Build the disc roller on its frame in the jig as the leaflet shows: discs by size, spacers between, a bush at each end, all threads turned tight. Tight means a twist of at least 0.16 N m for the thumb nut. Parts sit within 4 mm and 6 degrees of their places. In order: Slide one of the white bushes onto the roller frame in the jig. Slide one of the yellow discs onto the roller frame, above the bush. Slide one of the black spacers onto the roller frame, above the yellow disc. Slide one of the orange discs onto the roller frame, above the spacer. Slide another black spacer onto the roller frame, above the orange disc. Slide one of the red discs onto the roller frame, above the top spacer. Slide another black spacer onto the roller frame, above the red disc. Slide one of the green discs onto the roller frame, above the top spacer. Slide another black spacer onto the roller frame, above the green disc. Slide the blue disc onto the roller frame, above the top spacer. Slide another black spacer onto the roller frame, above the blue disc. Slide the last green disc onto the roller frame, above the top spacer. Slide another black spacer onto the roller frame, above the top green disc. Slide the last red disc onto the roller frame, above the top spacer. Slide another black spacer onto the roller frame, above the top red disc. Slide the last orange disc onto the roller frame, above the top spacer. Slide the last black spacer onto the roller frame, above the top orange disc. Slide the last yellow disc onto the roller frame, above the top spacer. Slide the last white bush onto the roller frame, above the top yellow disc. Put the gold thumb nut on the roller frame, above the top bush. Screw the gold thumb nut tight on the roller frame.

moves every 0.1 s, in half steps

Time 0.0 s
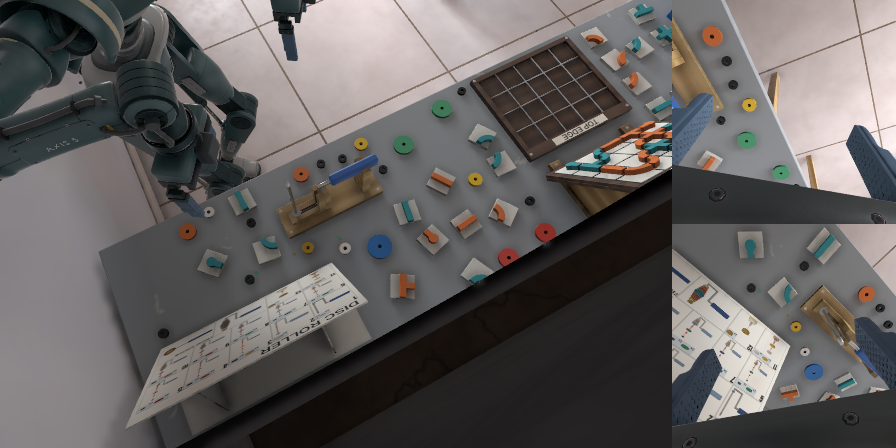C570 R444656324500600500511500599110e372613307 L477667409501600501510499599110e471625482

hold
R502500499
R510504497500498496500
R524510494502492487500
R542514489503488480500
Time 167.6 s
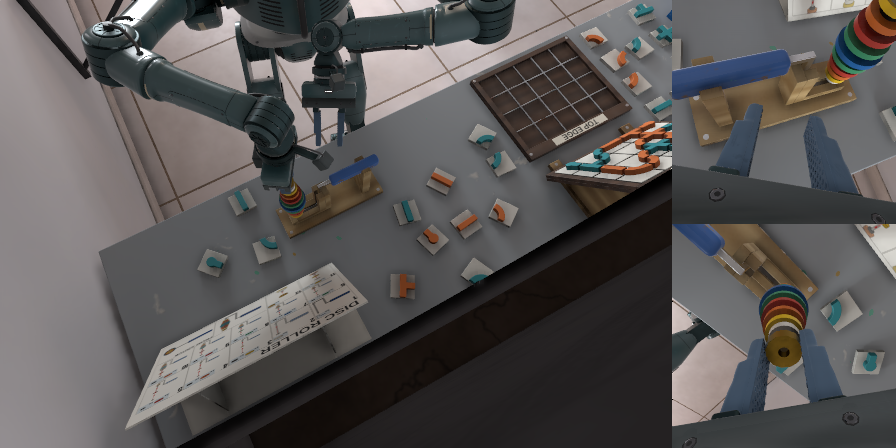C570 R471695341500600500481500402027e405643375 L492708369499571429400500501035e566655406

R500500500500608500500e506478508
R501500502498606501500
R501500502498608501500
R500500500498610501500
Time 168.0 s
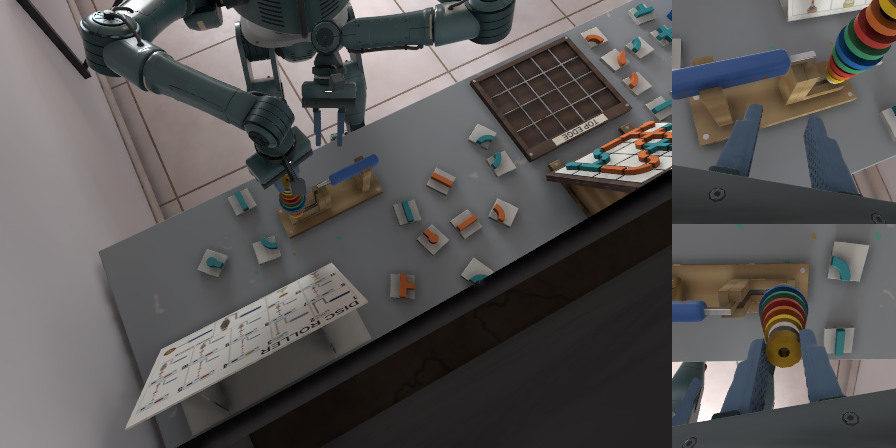C570 R471695341500600500418500443027e405639377 L492708369499571429400500501035e566655406

R502500499500608500500
R502500499500608500500
R501500502498608501500
R501500502498608501500e511474512
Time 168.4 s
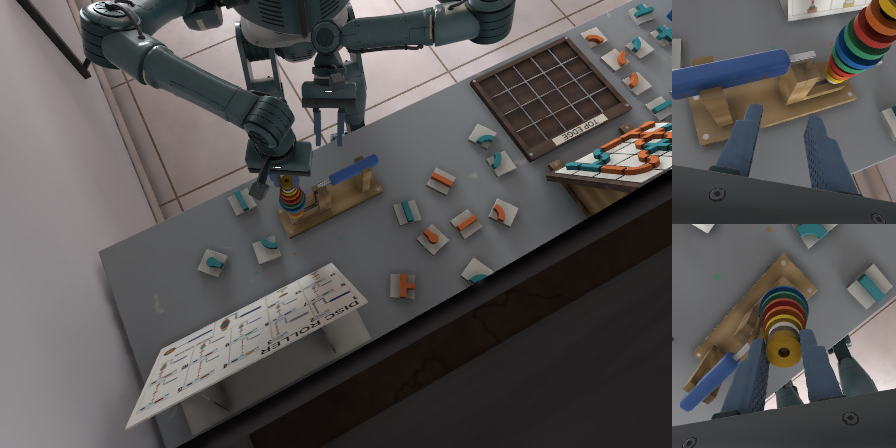C570 R471695341501600500401501517027e406636378 L492708369499571429400500501035e566655406

R501500502501608502500
R500500500501608502500
R500500500498606501500
R500500500498608501500
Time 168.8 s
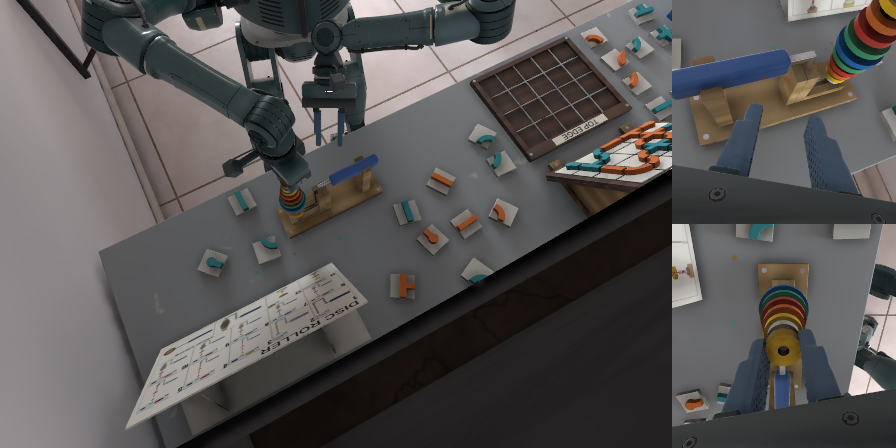C570 R472695341501600500441500581025e408631380 L492708369499571429400500501035e566655406

R500500500499610503500
R499500498501610502500e517474516
R498500501499602503511
R498500501498566501500
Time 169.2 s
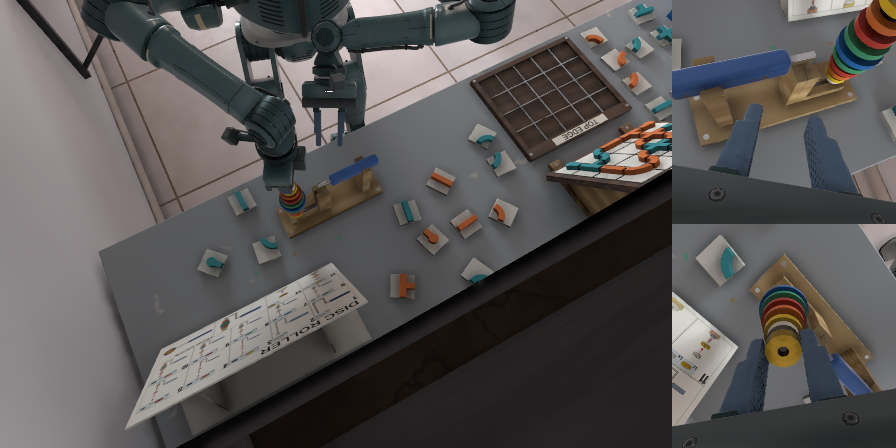C570 R472695341500600500511500599032e411626383 L492708369499571429400500501035e566654406

R500498500500526500500
hold
R500500500
hold
hold
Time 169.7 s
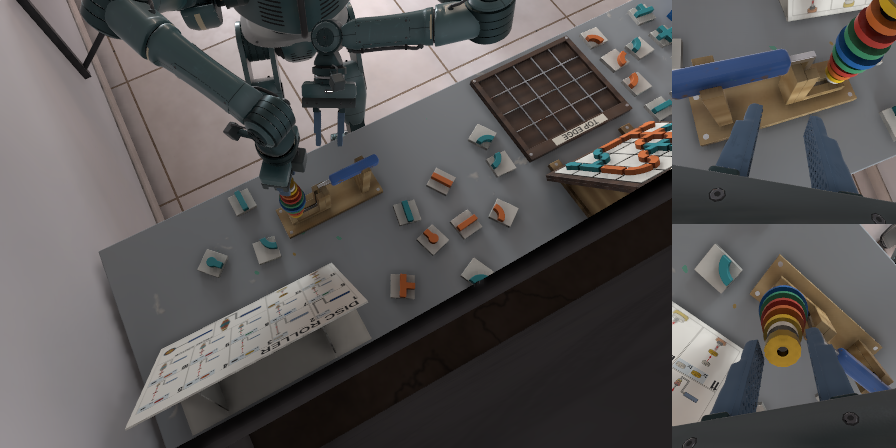C570 R471695341500600500516500599036e412625384 L492708369499571429400500501035e565655406

hold
R500500500500456500500
R500500500500412500500
R500502500502392499500
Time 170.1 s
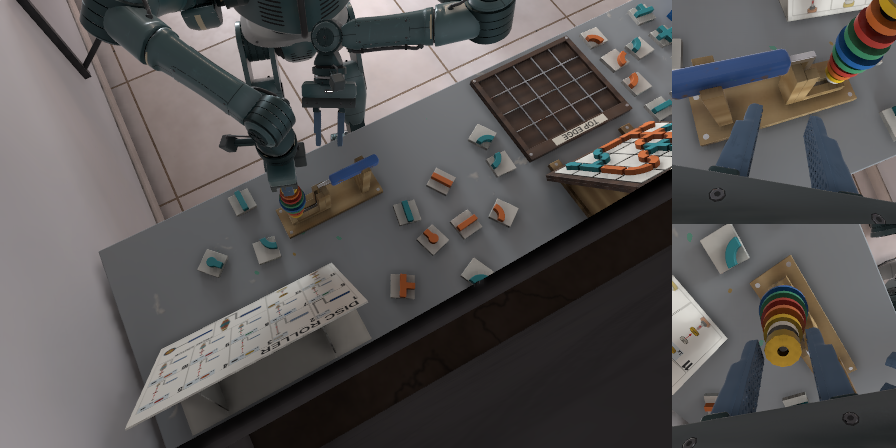C570 R471695341500600500476500597036e410627383 L492708369499571429400500501035e565655406

R500500500502392499500
R499500498500392500500
R500500500500392500500
R500500500500390500500
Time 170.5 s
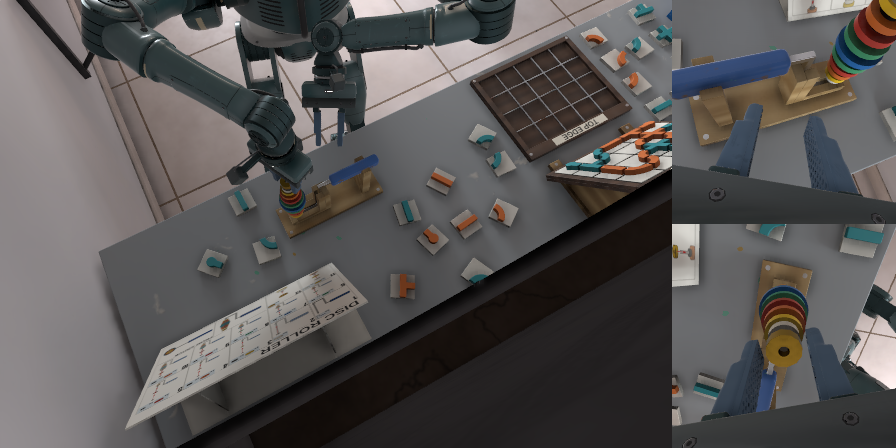C570 R471695341500600500415500552036e408632380 L492708369499571429400500501035e565655406

R500500500502390499500
R500500500502392499500e494516494
R500500500500390500500
R500500500500390500500
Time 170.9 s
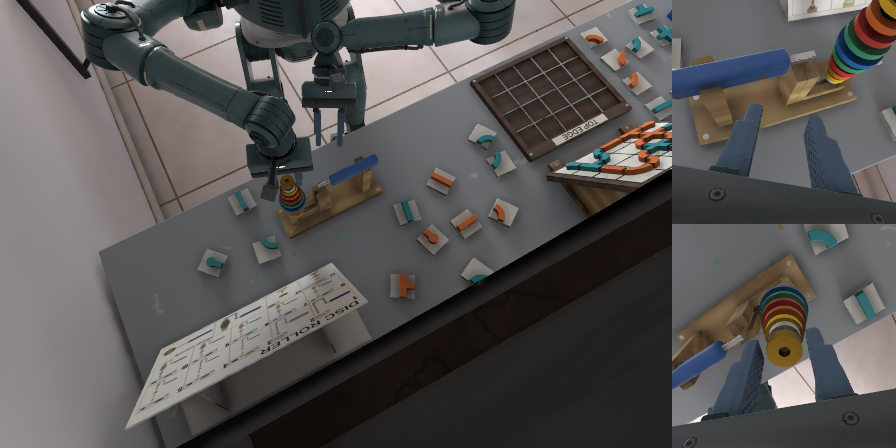C570 R472694341500600500403500476036e406636378 L492708369499571429400500501035e566655406

R500500500502390499500
R500500500502392499500
R500500500500392500500
R500500500500390500500e497512495
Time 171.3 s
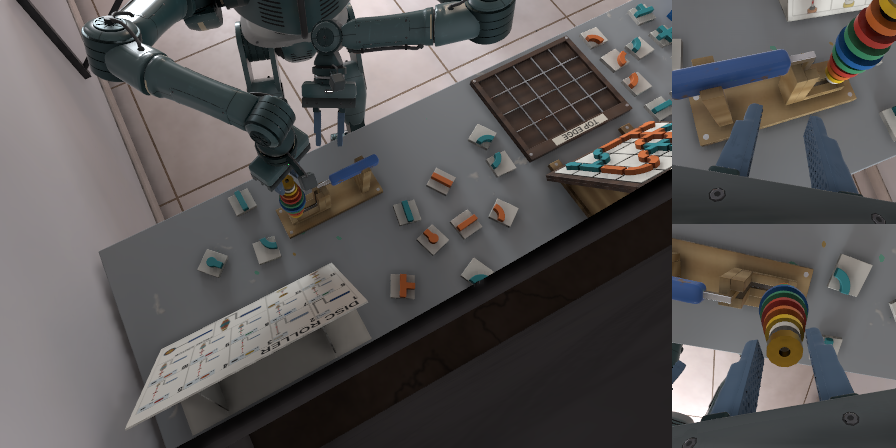C570 R471695341500600500448500415036e405641376 L492708369499571429400500501035e566655406

R500502500502390499500
R500500500502392499500
R500500500502390499500
R500500500500390500500
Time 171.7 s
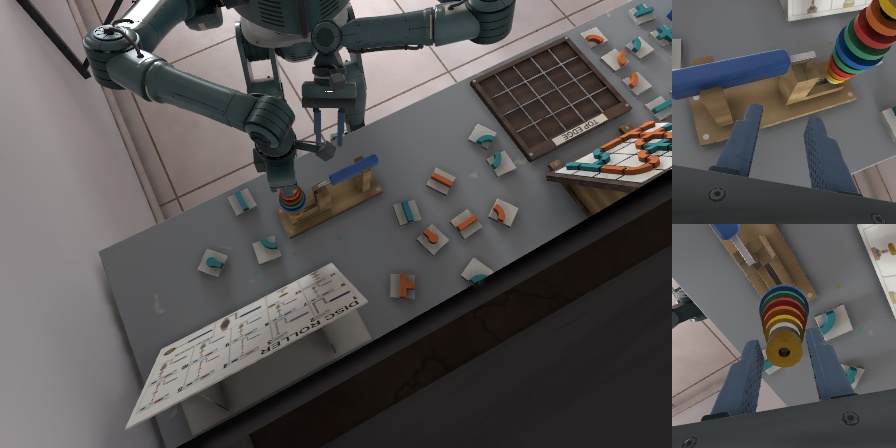C570 R471694341500600500524500403036e405644375 L492708369499571429400500501035e566655406

R500502500500390500500
R500500500502392499500e500510496
R500500500502392499500
R500500500500392500500
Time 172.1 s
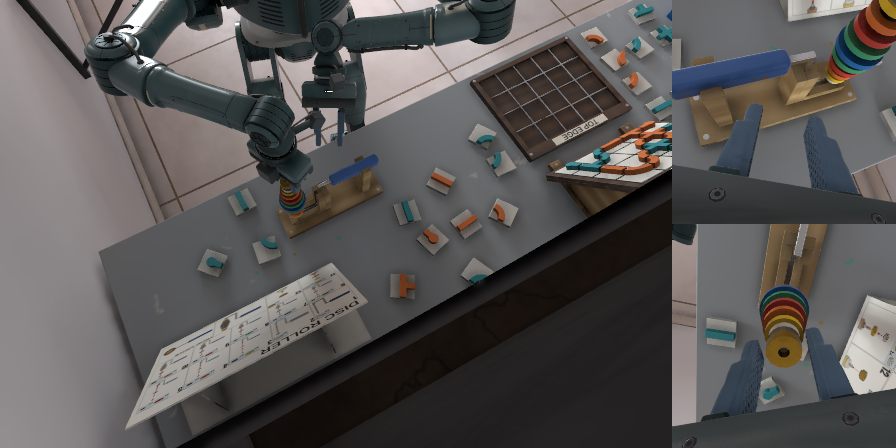C570 R471695341500600500585500448036e404647373 L492708369499571429400500501035e566655406

R500500500500390500500
R500500500502392499500
R500500500502390499500e501508497
R500500500500392500500
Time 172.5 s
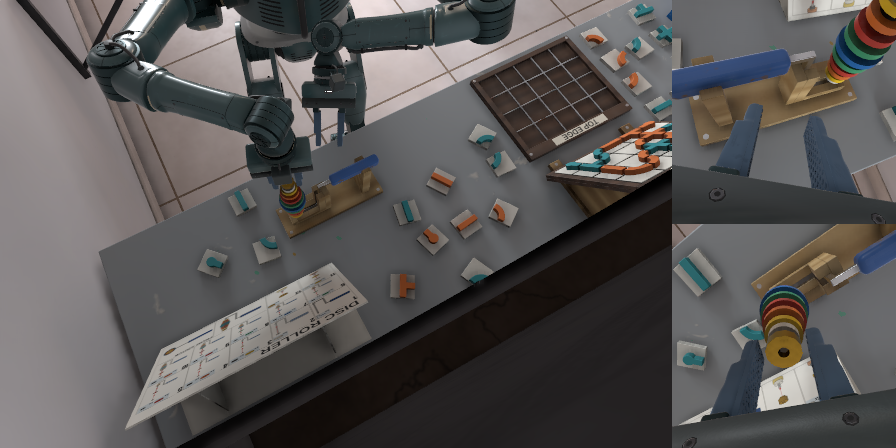C570 R471695341500600500597500524036e404650373 L492708369499571429400500501035e566655406

R500500500500400500500
R500500500500436500500
R500500500500474500500
hold
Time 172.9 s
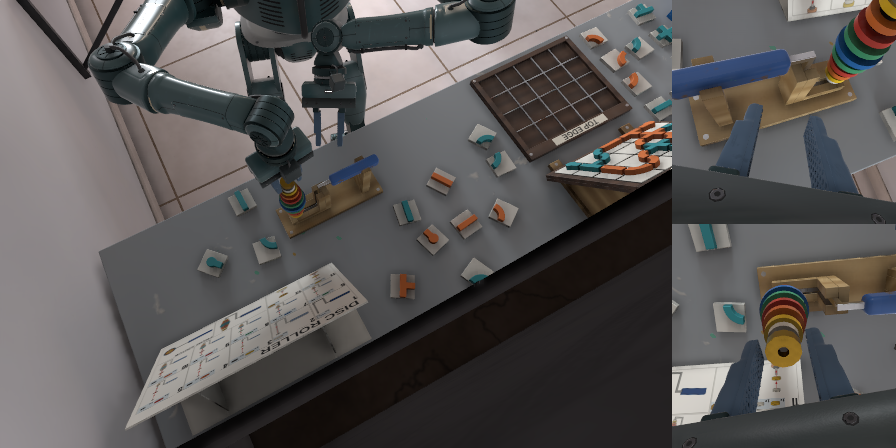C570 R471695341500600500581500559036e404651372 L492708369499571429400500501035e566655406

hold
R500500500501500502479
hold
hold
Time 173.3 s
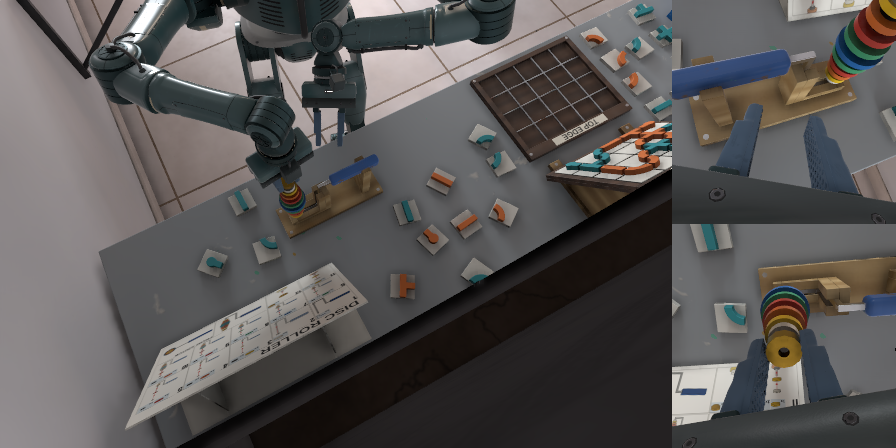C570 R471695341499600500581500559026e404651372 L492708369499571429400500501035e566655406

hold
R502500499499508498500
R502500499499544498500
R500500500500584500500
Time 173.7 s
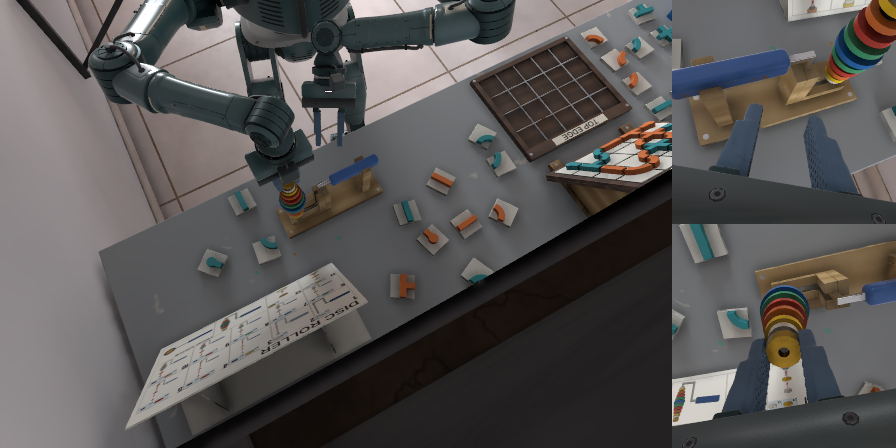C570 R471695341500600500591500541025e404651372 L492708369499571429400500501035e566655406

R500500500498604501500e500484504
R500500500498608501500
R500500500498610501500
R500500500498610501500
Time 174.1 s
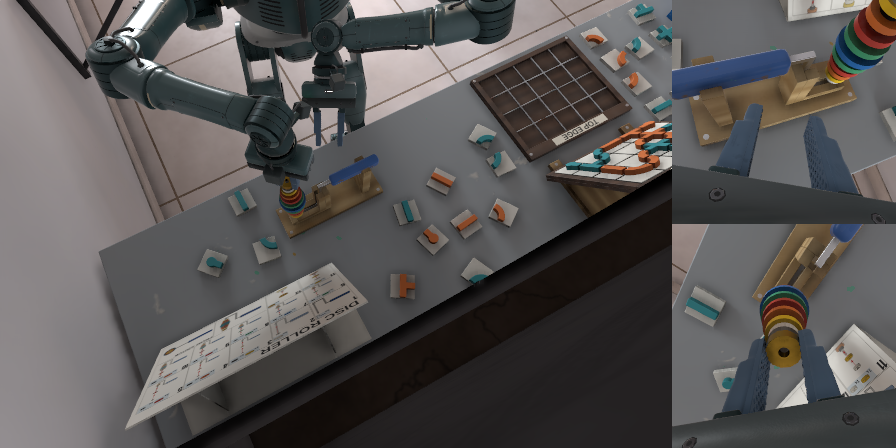C570 R471695341500600500594500465025e404648373 L492708369499571429400500501035e566655406

R500500500498608501500
R500500500498608501500e503482505
R500500500500608500500
R500500500498608501500
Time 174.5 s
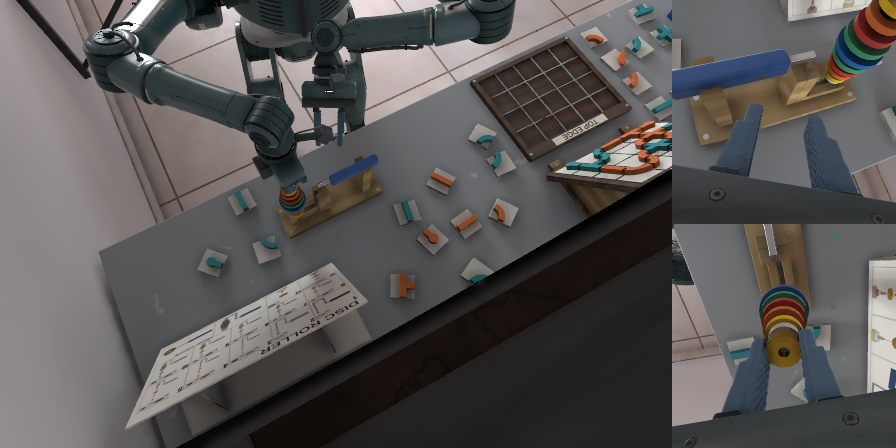C570 R471695341501600500542500409025e404645374 L492708369499571429400500501035e565655406

R500500500499608503500
R500500500500610500500e506482506
R500500500500608500500
R501500502498610501500
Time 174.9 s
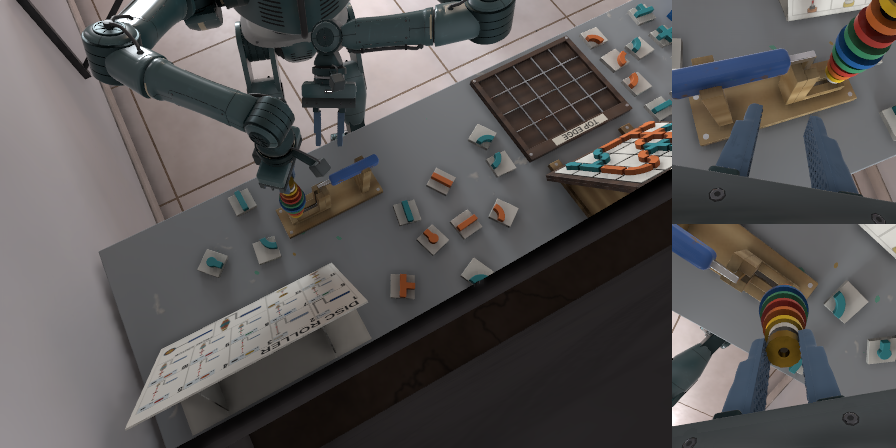C570 R471695341500600500466500406025e405642375 L492708369499571429400500501035e565655406

R500500500498610501500
R500500500498608501500e506480508
R500500500498610501500
R500500500499608503500
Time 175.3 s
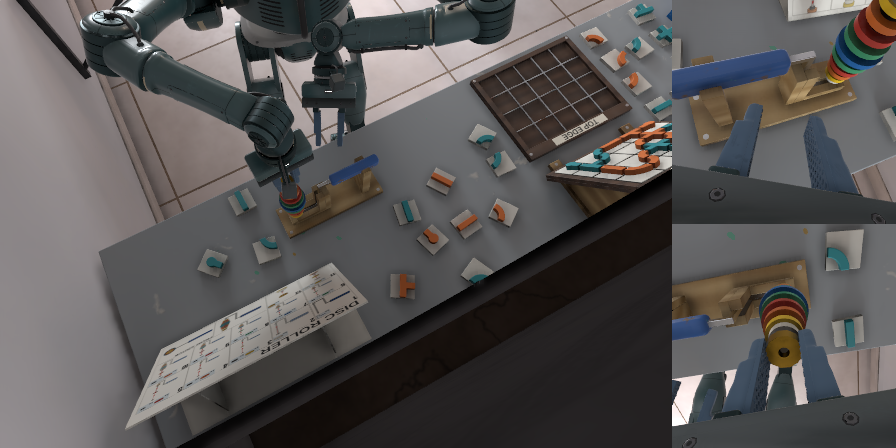C570 R471695341501600500409501458025e405639377 L492708369499571429400500501035e565655406

R500500500499608503500
R501500502499610503500e510476510
R501500502498610501500
R501500502499610503500
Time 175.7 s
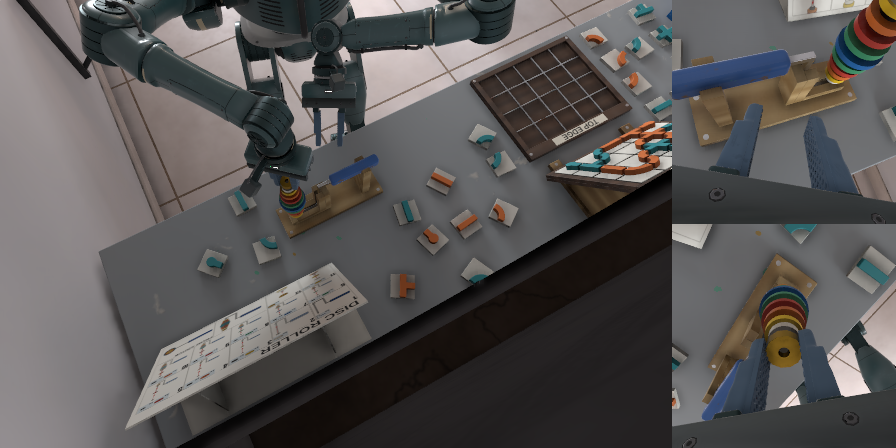C570 R471695341501600500406501535025e406634379 L492708369499571429400500501035e566654406

R501500502499608503500
R501500502499608503500
R501500502499608503500e515476515
R503500501500608500500
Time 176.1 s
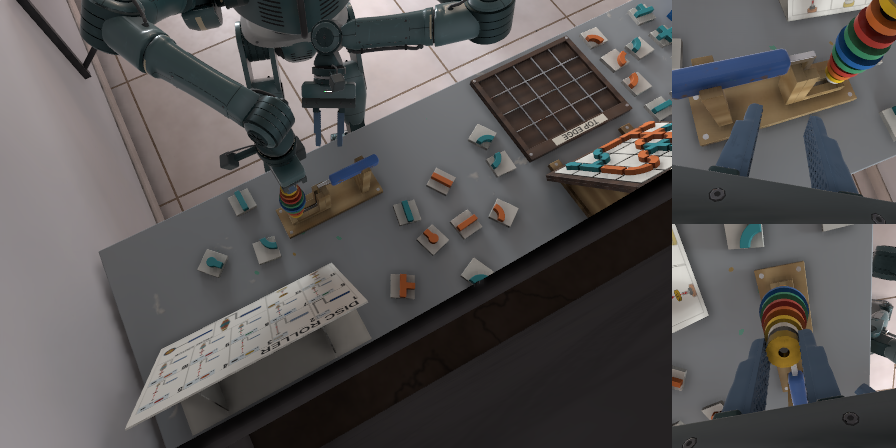C570 R471695341500600500458500591025e409630381 L492708369499571429400500501035e565655406

R503500501500610500500
R501500502500602500511
R501500502500566500500
hold
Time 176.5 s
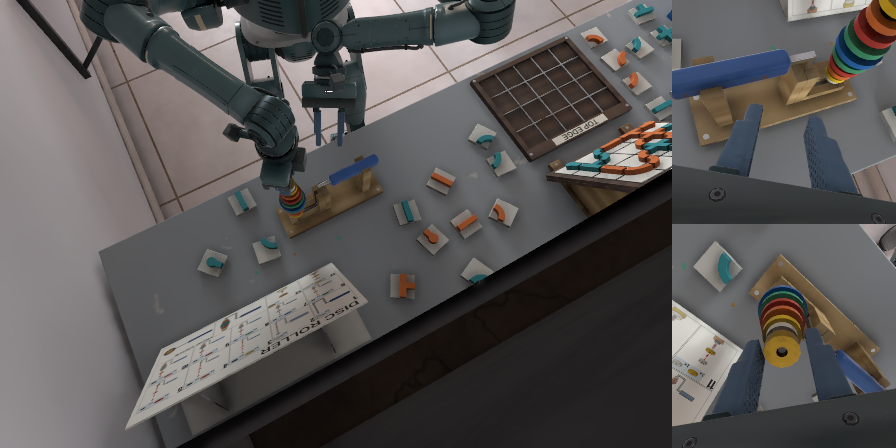C570 R472695341500600500515500599036e411627383 L492708369499571429400500501035e566655406

hold
R499500498500500500500
hold
hold
R500500500500456500500
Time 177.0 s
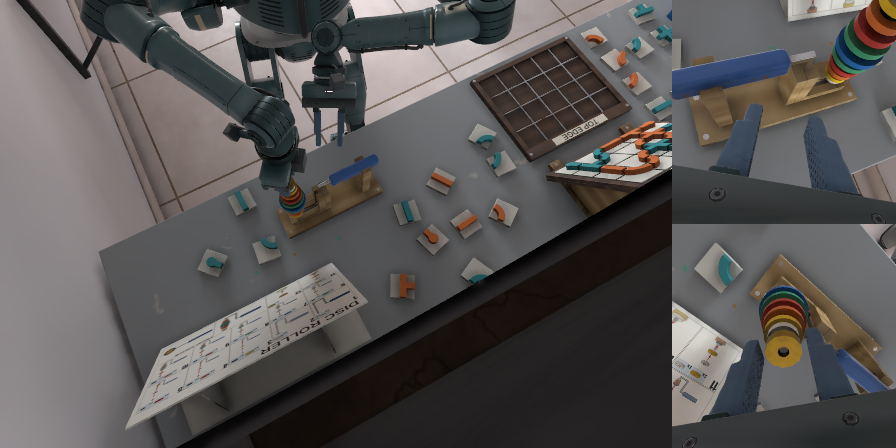C570 R471695341500600500513500599036e411627383 L492708369499571429400500501035e566655406

R500500500500412500500
R500500500500392500500e492518489
R500502500500392500500
R500500500500392500500
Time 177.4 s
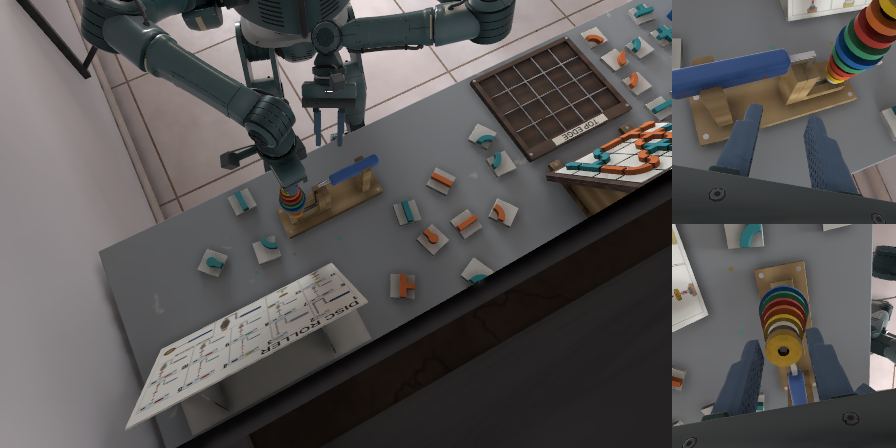C570 R472695341500600500441500581036e409630381 L492708369499571429400500501035e566655406

R500500500502392499500
R499500498502390499500
R500500500500390500500
R500500500500392500500
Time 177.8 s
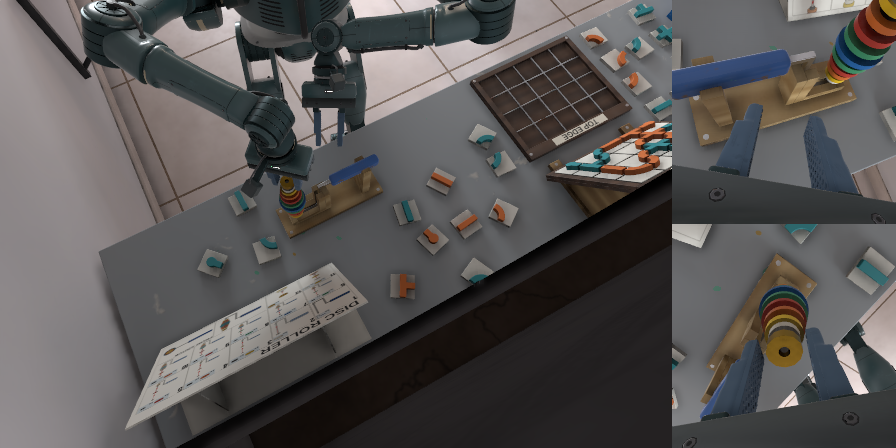C570 R471695341500600500401500514036e407635378 L492708369499571429400500501035e566655406

R500500500500390500500e495514491
R500502500502392499500
R500500500502392499500
R500502500500392500500
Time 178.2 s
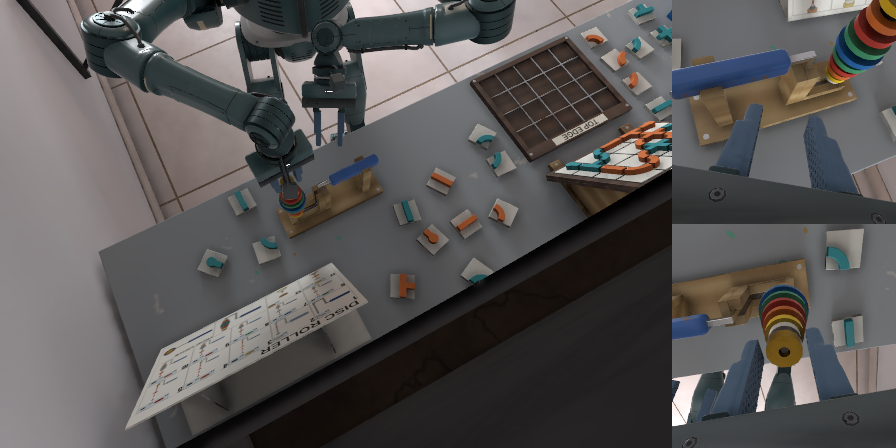C570 R471695341500600500419500441036e405639376 L492708369499571429400500501035e565655406

R500500500500390500500
R500500500502390499500
R500500500502390499500e498512496
R500500500502392499500
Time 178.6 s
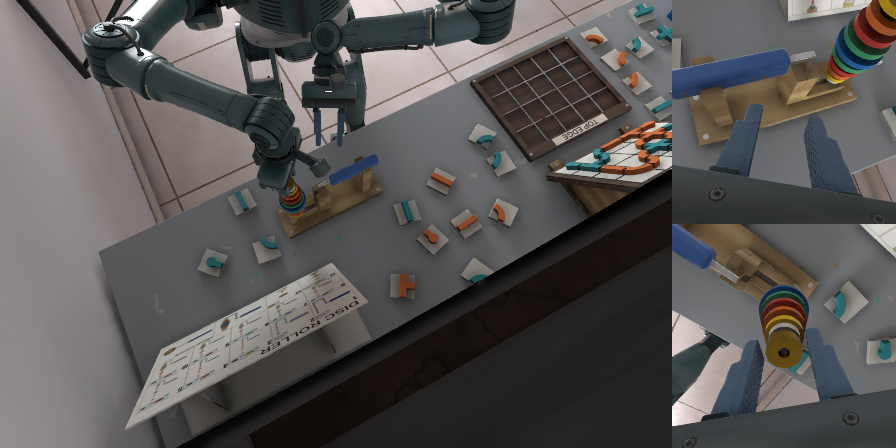C570 R471695341500600500485500401036e405643375 L492709369499571429400500501035e565655406

R500498500500392500500
R500500500500392500500
R500502500502392499500
R502500499502390499500
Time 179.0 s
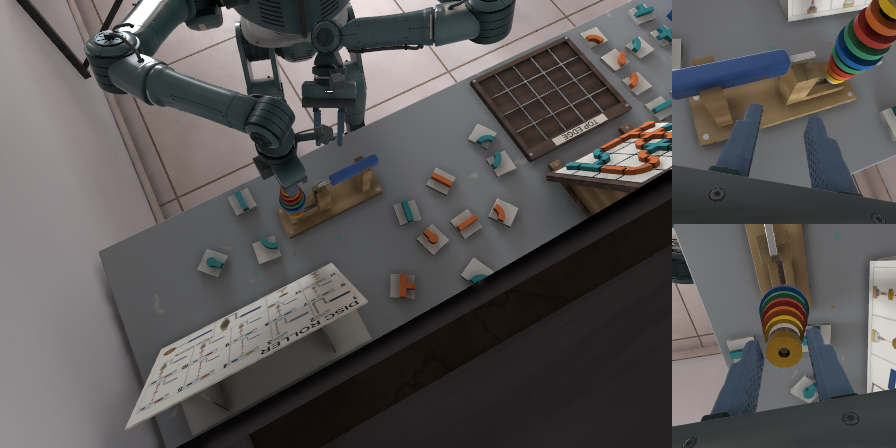C570 R471695341500600500559500420036e404646374 L492708369499571429400500501035e566655406

R500500500502390499500e498510496
R500500500500392500500
R500500500500390500500
R500502500500392500500
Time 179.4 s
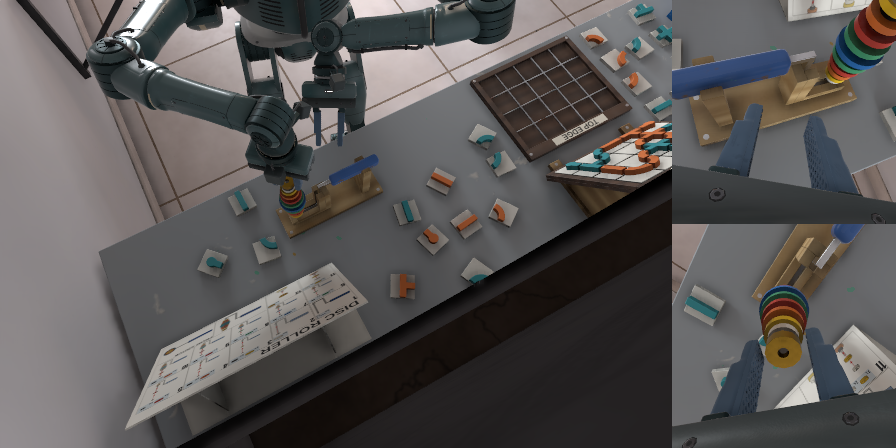C570 R471695341500600500599500485036e404648373 L492708369499571429400500501035e566655406

R500500500502392499500
R500500500502392499500 L500500500
R500500500500398500500e504502498
R500500500500432500500
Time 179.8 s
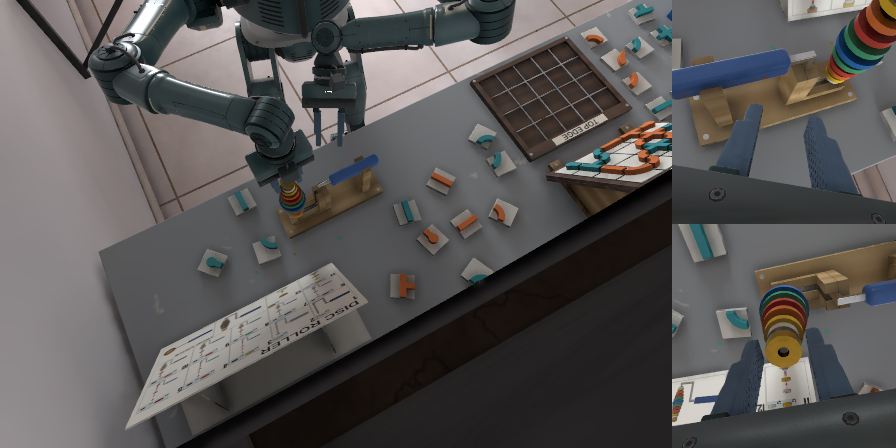C570 R471695341500600500583500555036e404651372 L492709369499571429400500501035e566655406

hold
hold
hold
R498500501
R498500501500500500479
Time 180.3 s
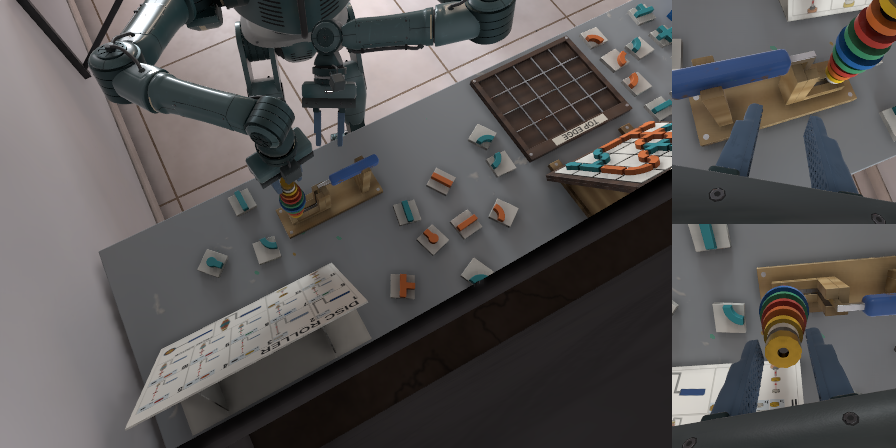C570 R471695341500600500581500559036e404651372 L492708369499571429400500501035e566655406

hold
hold
hold
R500500500500508500500
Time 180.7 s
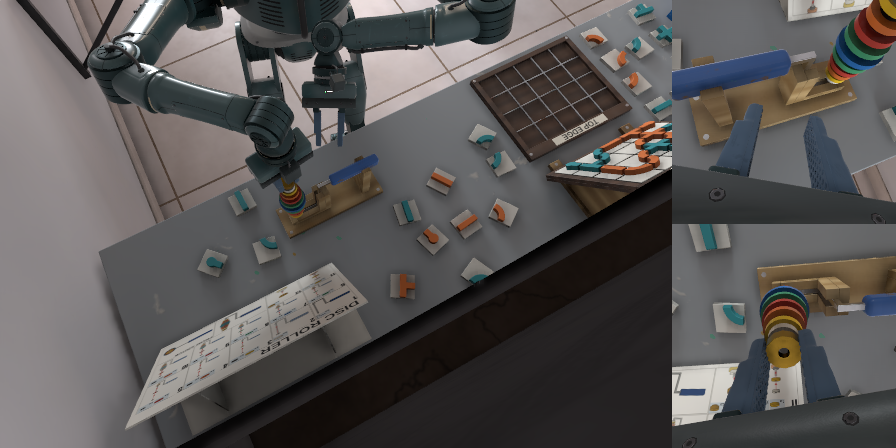C570 R471695341500600500581500559025e404651372 L492708369499571429400500501035e566655406

R500500500500544500500
R500500500498582501500
R500500500498604501500
R500500500500608500500
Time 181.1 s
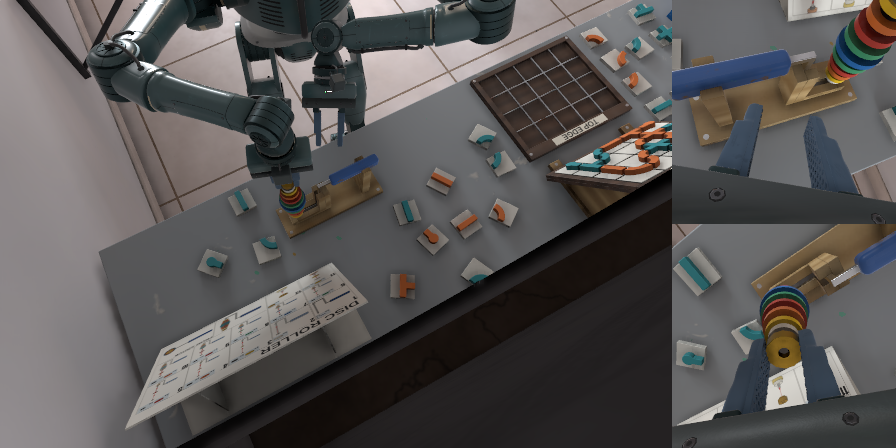C570 R471695341500600500600500505025e404650373 L492708369499571429400500501035e566655406

R500500500500612500500
R500500500499610503500e503482505
R500500500499610503500
R498500501498608501500
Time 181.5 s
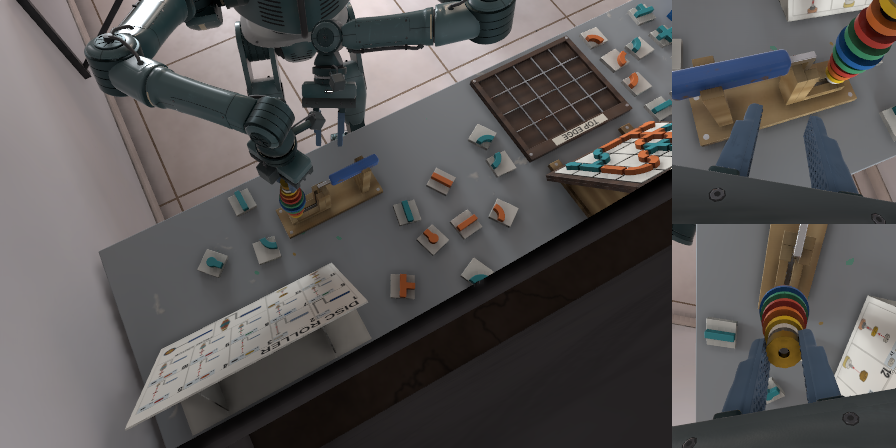C570 R471695341500600500573500432025e404647373 L492708369499571429400500501035e566655406

R498500501498608501500
R500500500499608503500e504482507
R500500500501610502500
R500500500500608500500
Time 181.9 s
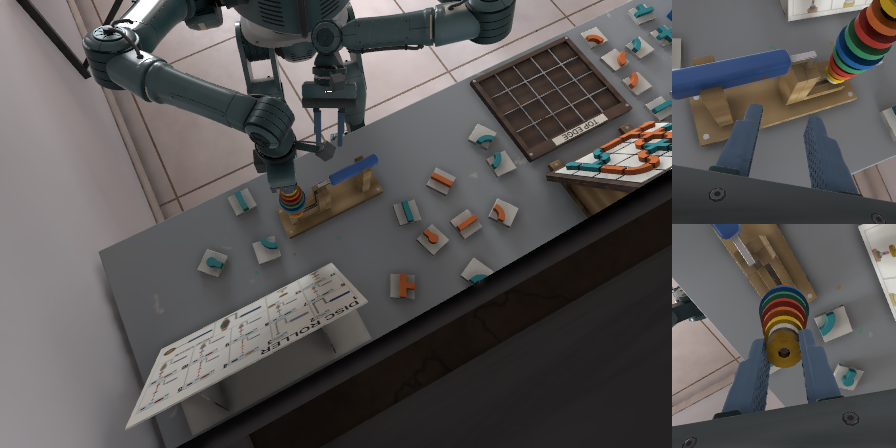C570 R471695341500600500505500400025e404644374 L492709369499571429400500501035e566655406

R498500501498610501500
R498500501499610503500
R500500500501610502500e506480508
R500500500500608500500
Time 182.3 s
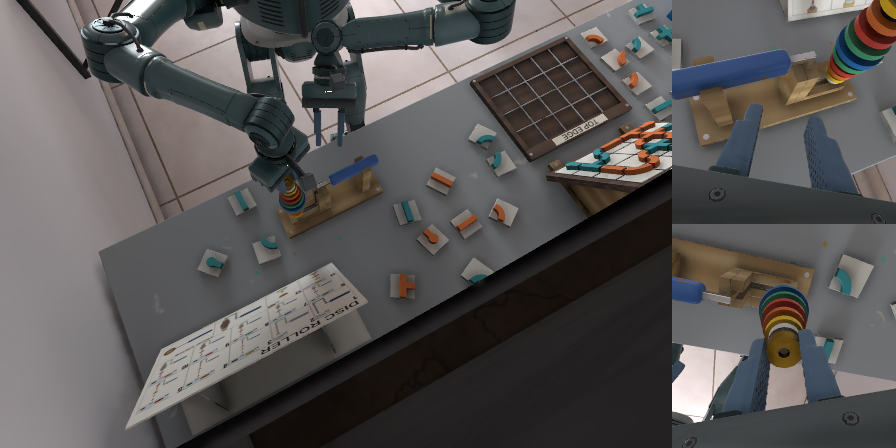C570 R471695341500600500433501426025e405641376 L492708369499571429400500501035e566655406

R500500500498608501500
R500500500498610501500
R500500500499610503500e508478511
R500500500499610503500
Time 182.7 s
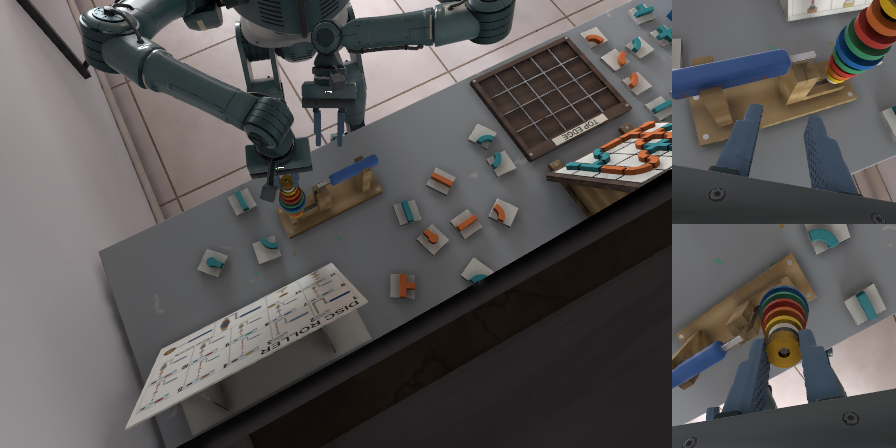C570 R471695341501600500400501496025e405637377 L492709369499571429400500501035e566655406

R500500500499610503500
R500500500499610503500
R501500502499608503500
R501500502499608503500e514474513
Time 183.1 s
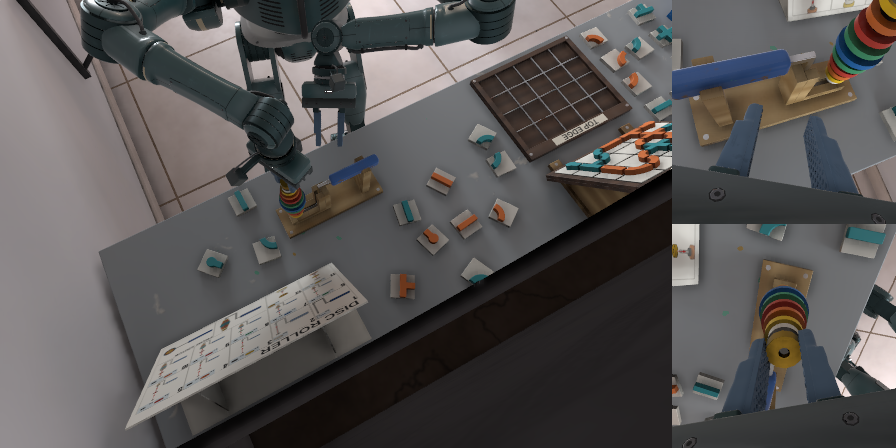C570 R471695341501600500427500568025e407633379 L492708369499571429400500501035e566655406

R501500502499610503500
R501500502499608503500
R501500502500608500500
R501500502500600500511
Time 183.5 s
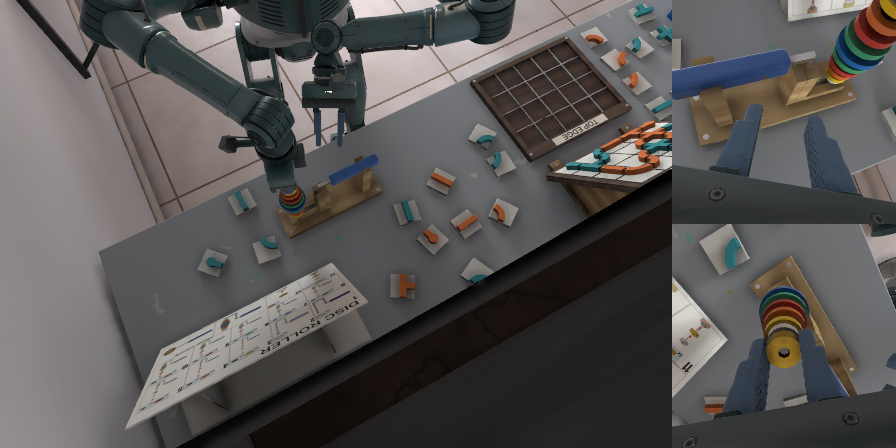C570 R471695341501600500495500600025e409629382 L492708369499571429400500501035e566655406

R500500500501566502500
hold
R499498498500504500500
hold
